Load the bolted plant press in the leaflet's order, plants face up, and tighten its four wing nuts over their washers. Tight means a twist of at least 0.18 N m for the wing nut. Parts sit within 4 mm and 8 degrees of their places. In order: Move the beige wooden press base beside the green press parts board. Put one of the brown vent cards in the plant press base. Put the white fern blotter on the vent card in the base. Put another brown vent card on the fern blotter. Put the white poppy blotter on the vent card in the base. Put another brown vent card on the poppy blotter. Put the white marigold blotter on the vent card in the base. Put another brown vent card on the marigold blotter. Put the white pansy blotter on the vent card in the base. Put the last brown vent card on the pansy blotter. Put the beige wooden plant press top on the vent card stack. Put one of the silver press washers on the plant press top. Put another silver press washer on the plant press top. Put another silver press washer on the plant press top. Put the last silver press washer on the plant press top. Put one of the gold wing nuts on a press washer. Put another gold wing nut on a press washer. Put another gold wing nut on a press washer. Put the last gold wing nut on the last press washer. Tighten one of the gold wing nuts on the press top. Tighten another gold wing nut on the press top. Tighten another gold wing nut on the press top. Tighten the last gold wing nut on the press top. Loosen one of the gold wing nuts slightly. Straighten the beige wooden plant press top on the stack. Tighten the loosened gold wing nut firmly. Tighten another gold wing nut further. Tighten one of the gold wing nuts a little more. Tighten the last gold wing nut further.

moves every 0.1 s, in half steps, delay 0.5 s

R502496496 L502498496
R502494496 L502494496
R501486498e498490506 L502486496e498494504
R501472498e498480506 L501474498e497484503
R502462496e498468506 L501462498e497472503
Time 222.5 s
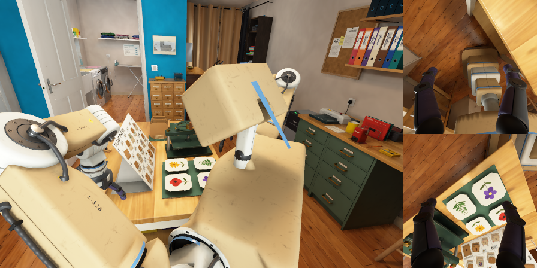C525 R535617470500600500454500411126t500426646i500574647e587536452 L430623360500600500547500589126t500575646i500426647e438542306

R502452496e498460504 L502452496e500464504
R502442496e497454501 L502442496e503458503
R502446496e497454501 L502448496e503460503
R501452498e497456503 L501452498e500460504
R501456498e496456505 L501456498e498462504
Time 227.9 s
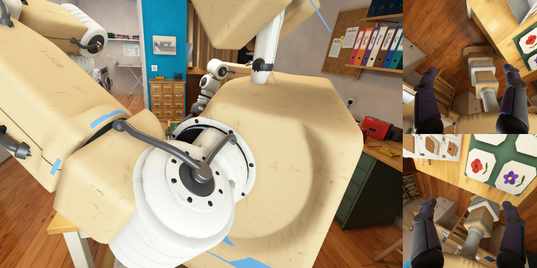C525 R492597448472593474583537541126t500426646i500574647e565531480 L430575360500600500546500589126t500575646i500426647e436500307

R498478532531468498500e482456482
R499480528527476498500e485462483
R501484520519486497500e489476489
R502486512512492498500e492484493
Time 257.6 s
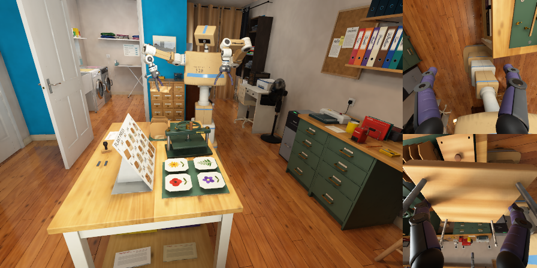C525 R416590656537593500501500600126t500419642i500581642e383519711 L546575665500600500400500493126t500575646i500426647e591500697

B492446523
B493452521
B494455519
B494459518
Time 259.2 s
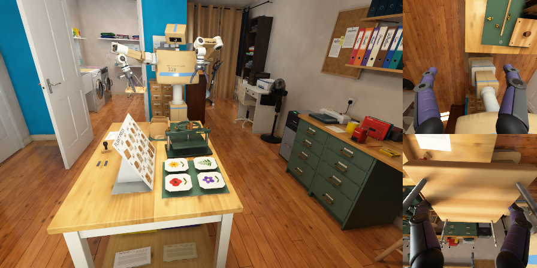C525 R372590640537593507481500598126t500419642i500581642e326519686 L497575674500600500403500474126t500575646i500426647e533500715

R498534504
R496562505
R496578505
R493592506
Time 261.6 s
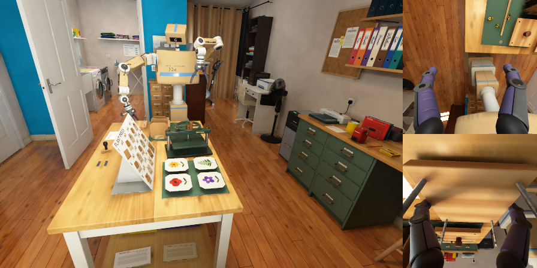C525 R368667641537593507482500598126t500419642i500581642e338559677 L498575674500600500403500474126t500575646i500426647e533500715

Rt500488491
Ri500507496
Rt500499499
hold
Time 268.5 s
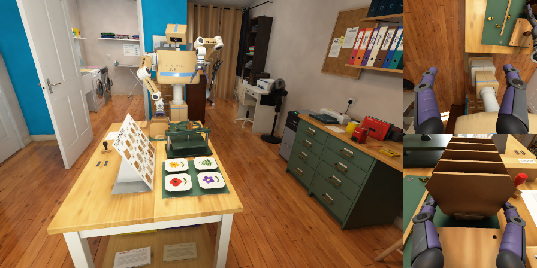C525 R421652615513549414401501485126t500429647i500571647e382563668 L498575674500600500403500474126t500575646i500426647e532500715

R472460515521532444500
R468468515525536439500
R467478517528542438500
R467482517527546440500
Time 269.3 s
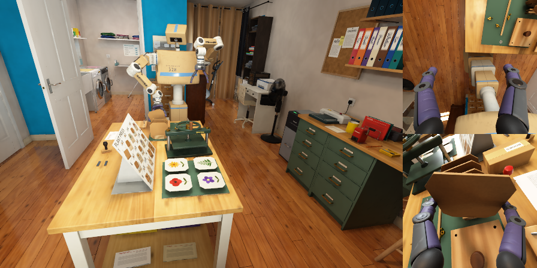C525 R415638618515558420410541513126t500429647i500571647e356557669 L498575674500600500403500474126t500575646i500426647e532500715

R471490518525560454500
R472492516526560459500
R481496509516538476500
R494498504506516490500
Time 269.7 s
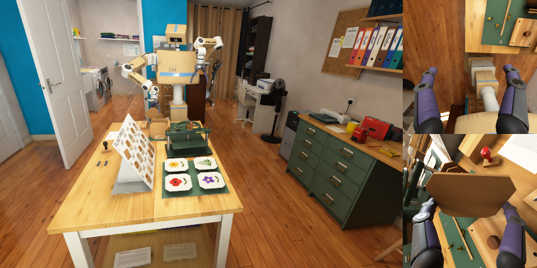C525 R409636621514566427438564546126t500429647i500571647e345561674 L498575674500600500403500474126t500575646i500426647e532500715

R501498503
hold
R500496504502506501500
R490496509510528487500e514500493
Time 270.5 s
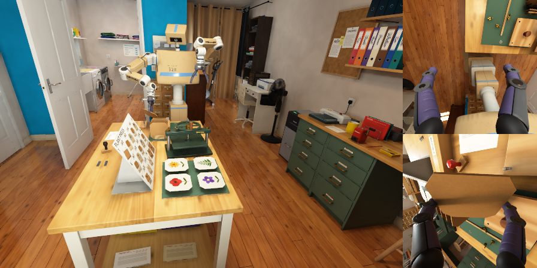C525 R402635624509577436494564577126t500429647i500571647e340566679 L498575674500600500403500474126t500575646i500426647e532500715

R471498518514576471500e526462469
R472498516512576475500e526450468
R472500516509578478500e530450469
R472502516508580480500e534450471
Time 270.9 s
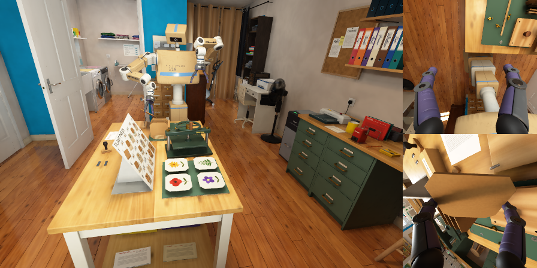C525 R398635626503581442527555579126t500429647i500571647e342567678 L498575674500600500403500474126t500575646i500426647e532500715

R472502516505580483500e535454473
R472502515502580484500e535458478
R472502515499580487500e539458479
R472504516496582490500e543462481
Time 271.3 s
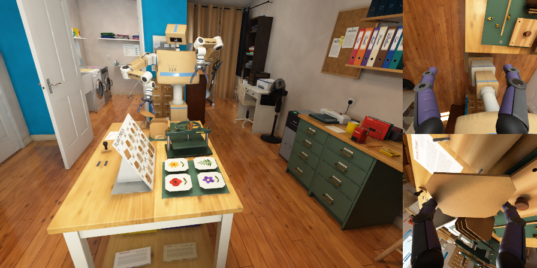C525 R391636630493587451573538557126t500429647i500571647e346561674 L498575674500600500403500474126t500575646i500426647e532500715

R473506517495582491500e546462482
R473508517492578493500e545468486
R472510515489580495500e548474487
R472512516486580498500e547494491
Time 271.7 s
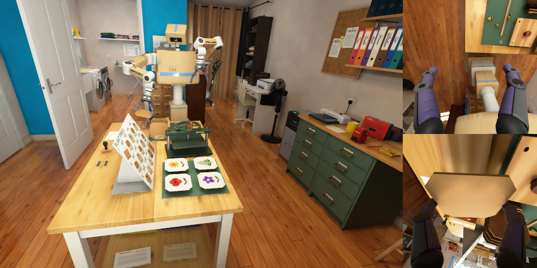C525 R385637633481590462597524509126t500429647i500571647e352552669 L498575674500600500403500474126t500575646i500426647e532500715

R472514516485580500500e539504494
R474518515484574502500e529518499
R475520514482568501500e524528499
R479516513484554502500
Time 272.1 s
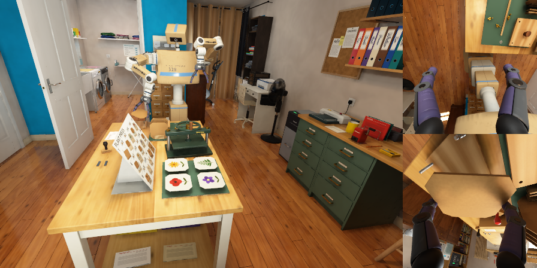C525 R379639636469591473587516454126t500429647i500571647e360544665 L498575674500600500403500474126t500575646i500426647e532500715

R484516513488542504500
R490510509492528503500
R495504507495514502500
R498500504497506501500
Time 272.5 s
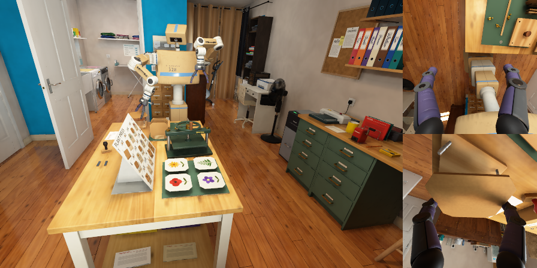C525 R372643639456589485545507411126t500429647i500571647e368546664 L498575674500600500403500474126t500575646i500426647e532500715

hold
R501496503
hold
hold
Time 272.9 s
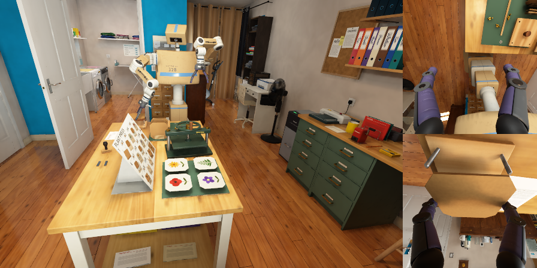C525 R369646640451587491520501402126t500429647i500571647e369549665 L498575674500600500403500474126t500575646i500426647e532500715

hold
R501500507501500498500
R504504510502502494500
R504512510502502494500
R503520508
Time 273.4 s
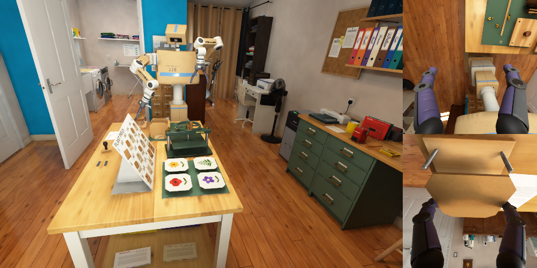C525 R368647640451587491518500402126t500429647i500571647e370550665 L498575674500600500403500474126t500575646i500426647e532500715

R502530505499500497500
R502540505
R500546504
R500548504t500508503i500487504
R501536503t500503501i500496502
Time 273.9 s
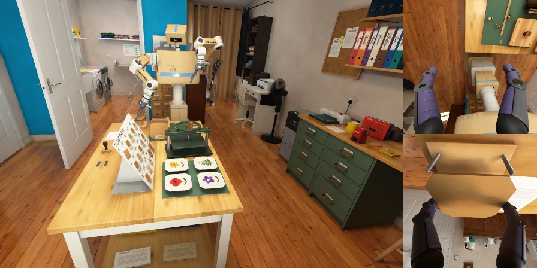C525 R369648642453588493517501401126t500429647i500571647e369551665 L498575674500600500403500474126t500575646i500426647e532500715

R501520503t500499500i500501500
R501506503t500497499i500503499
Rt500495498i500504498
R501494503t500492496i500508496
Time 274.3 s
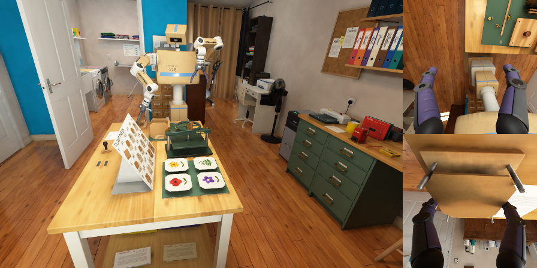C525 R369657642454588493516500401126t500429647i500571647e370556666 L498575674500600500403500474126t500575646i500426647e532500715

R501488503i500508495
R501470503i500505498
R503450499501498498500t500499499i500501499
R509428489502496494500e483446489
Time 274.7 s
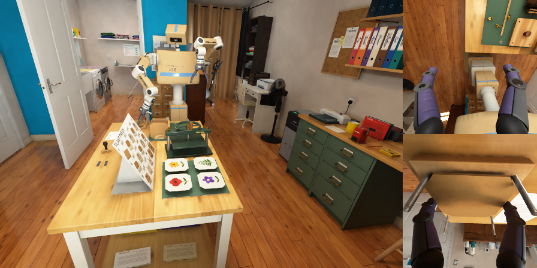C525 R369662642454588493517500401126t500426646i500574647e372561667 L498575674500600500403500474126t500575646i500426647e532500715

R517420481502492490500e480436490
R518430477503490488500
R517448479503490488500
R511472489503494493500
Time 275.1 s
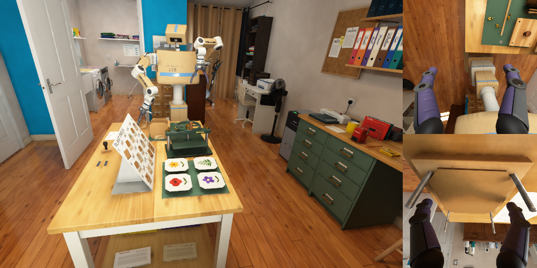C525 R369659642454589492517500401126t500419643i500582643e370557666 L498575674500600500403500474126t500575646i500426647e532500715

R506486496
R502494501
hold
hold
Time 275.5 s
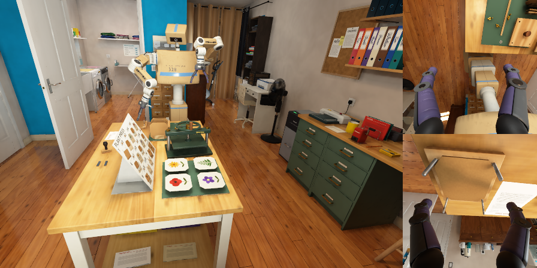C525 R372646638460591491522500402126t500419642i500580643e366547665 L498575674500600500403500474126t500575646i500426647e532499715

B500501500
B501506500
B502513500
B504520499
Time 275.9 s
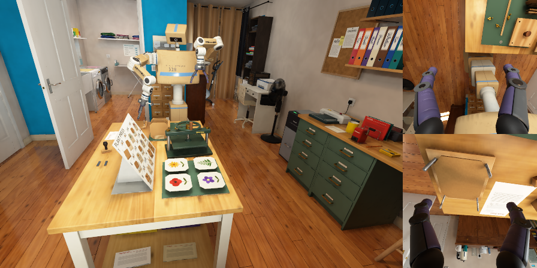C525 R374643636463593491525500403126t500419642i500580643e365545665 L498575674500600500403500474126t500575646i500426647e532500715

B505526499
B506533499
B507540498
B509546498
B510553498
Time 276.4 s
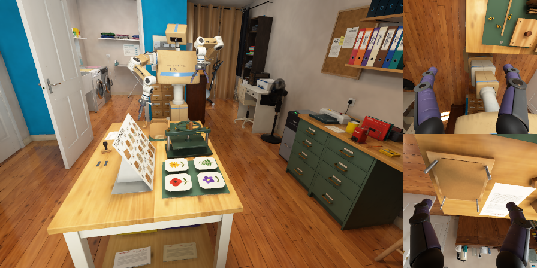C525 R375643636464593491524500403126t500419642i500580643e367545665 L499575674500600500403500474126t500575646i500426647e535499715

B511557498
B511562498
B512567498
B513569497
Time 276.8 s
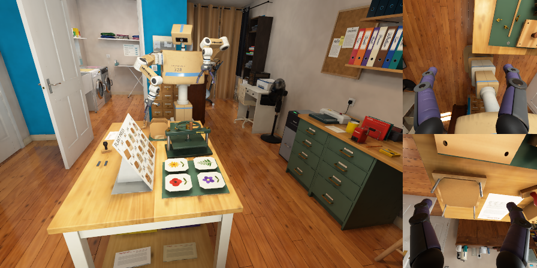C525 R389643638463593491524500403126t500419642i500580643e380545666 L513575675500600500403500475126t500575646i500426647e548500716

B514573497
B514575497
B514575497
B514575497
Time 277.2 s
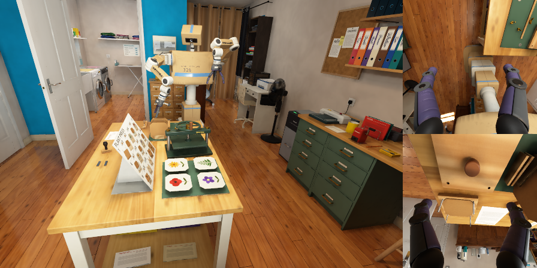C525 R411643640463593492524500403126t500419642i500580643e403545668 L535575676500600500403500475126t500575646i500426647e571500717

B514575498
B514577498
B514575497
B514573497
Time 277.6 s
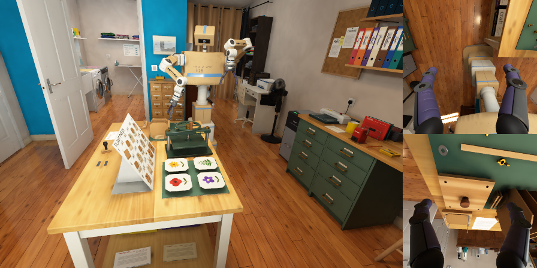C525 R440643642463593492523500403126t500419642i500580643e432545671 L564575678500600500403500476126t500575646i500426647e600500718

B513570497
B512568498
B512564498
B511558498
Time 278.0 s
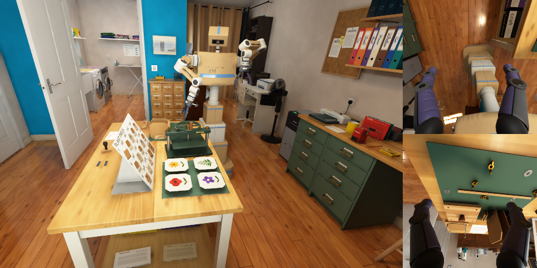C525 R474643645463593492522500402126t500419642i500580643e470545674 L599575680500600500403500477126t500575646i500426647e638499719

B510553498
B509549498
B508543498
B507536499
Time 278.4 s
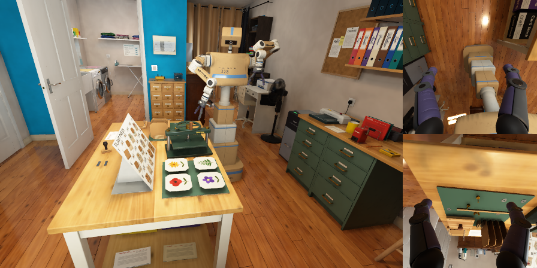C525 R499643647463593492521501402126t500419642i500580643e491545676 L624575681500600500403500477126t500575646i500426647e660499720

B505528499
B504522499
B503516499
B501508500
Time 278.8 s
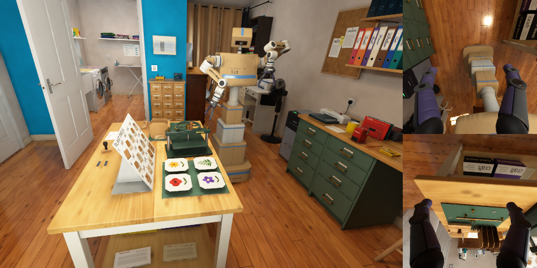C525 R523643648463593493521500402126t500419642i500580643e517545677 L648575681500600500402500478126t500575646i500426647e687499721

B501503500
B503500500
B506500500
B508500500
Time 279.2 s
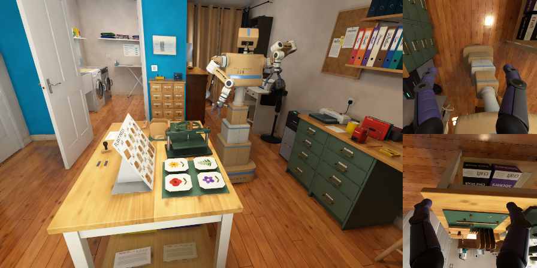C525 R534643649463593493520500402126t500419642i500580643e526545678 L659575682500600500402500478126t500575646i500426647e696499721

B511500499
B514500499
B518501500
B521501500
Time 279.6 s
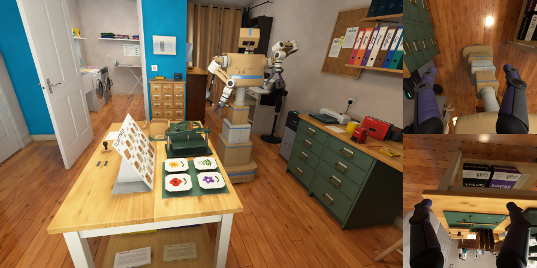C525 R535643648463593493520500402126t500419642i500580643e528545677 L660575681500600500402500478126t500575646i500426647e697500720

B523501499
B525501499
B528501499
B531501499
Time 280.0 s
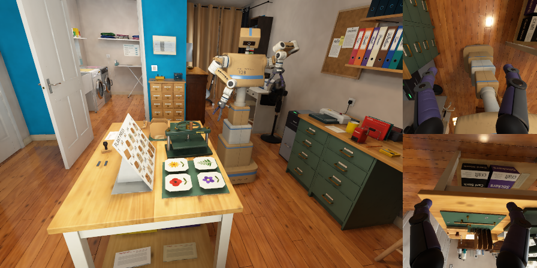C525 R536643644463593493520500402126t500419642i500580643e529545671 L662575676500600500402500478126t500575646i500426647e698500714

B533501499
B534502500
B536502500
B540502499
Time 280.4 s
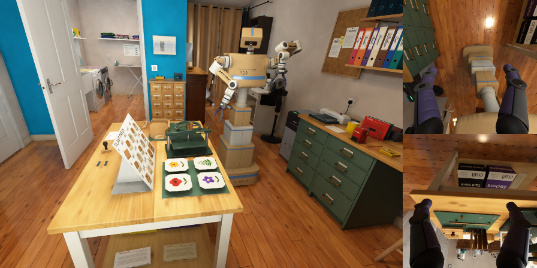C525 R538643636463593493520500402126t500419642i500580643e531545665 L664575668500600500402500479126t500575646i500426647e700500707

B540501499
B542502499
B543502499
B545502499
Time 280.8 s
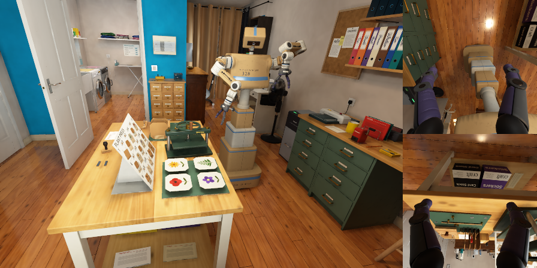C525 R541643623463593493520501402126t500419642i500580643e534545652 L667575655500600500402500479126t500575646i500426647e703500694

B546502499
B546502499
B547502498
B548502498
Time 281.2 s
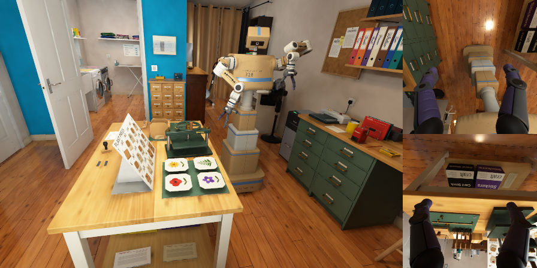C525 R545643607463593493520500402126t500419642i500580643e538545636 L671575639500600500402500479126t500575646i500426647e707500678

B548502499
B548502499
B547502499
B548502499
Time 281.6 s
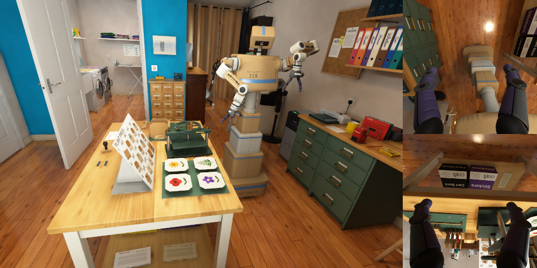C525 R550643588463593493519500402126t500419642i500580643e543545614 L676575619500600500402500479126t500575646i500426647e713499655

B547502499
B546502499
B544502499
B545501499
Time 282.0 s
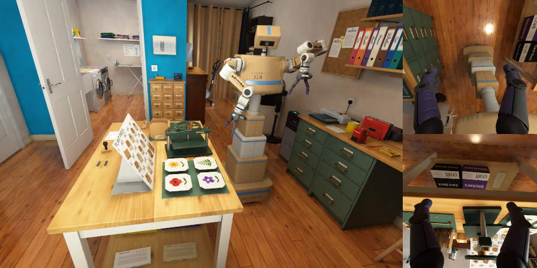C525 R554643571463593493519501402126t500419642i500580643e546545600 L680575602500600500402500480126t500575646i500426647e717500641

B543501499
B542502499
B540502499
B538502499
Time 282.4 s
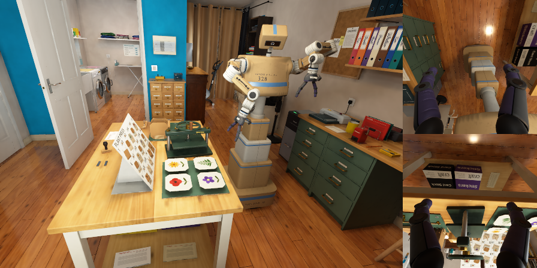C525 R558643553463593493519501402126t500419642i500580643e551545582 L684575583500600500402500480126t500575646i500426647e721500622

B535501499
B534501499
B532501499
B530502499
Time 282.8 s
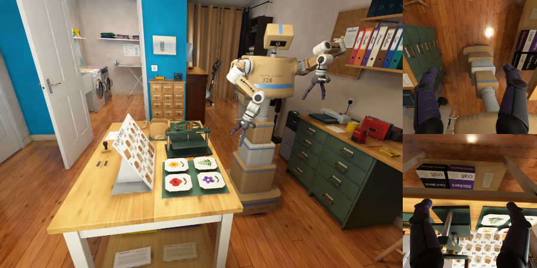C525 R562643536463593494518501402126t500419642i500580643e555545565 L688575566500600500402500480126t500575646i500426647e725499605

B527501499
B525501500
B523501500
B519501500
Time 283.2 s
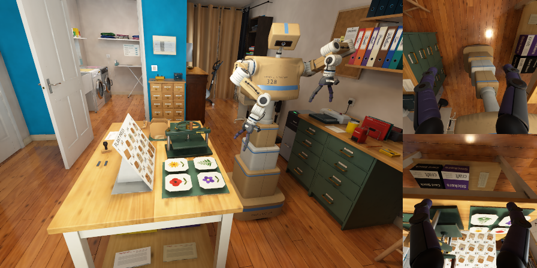C525 R565643522463593494518500402126t500419642i500580643e558545551 L691575552500600500402500481126t500575646i500426647e729499590

B516501499
B514501499
B511500500
B508500500
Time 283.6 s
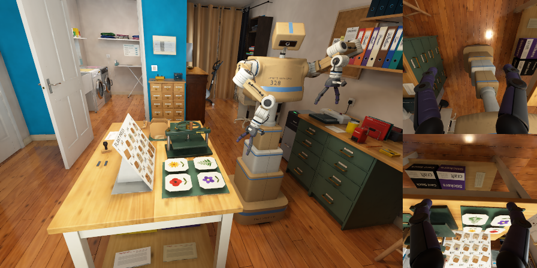C525 R567643511463593494518500402126t500419642i500580643e560545540 L694575540500600500402500481126t500575646i500426647e731499579

B505500500
hold
L502498505
hold
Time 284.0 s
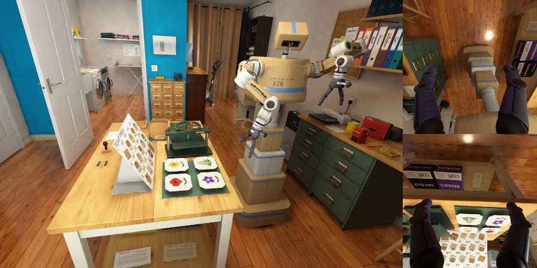C525 R569643504463593494518500402126t500419642i500580643e562545533 L695575533500600500402500481126t500575646i500426647e733499572

hold
hold
B500499500
B500492500
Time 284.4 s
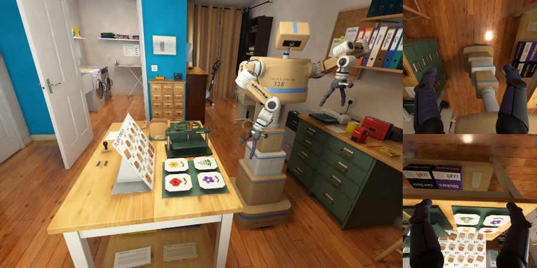C525 R569643502463593494518500402126t500419642i500580643e562545531 L696575531500600500402500481126t500575646i500426647e733499569

B500480499
B499467499
B499455499
B499445499
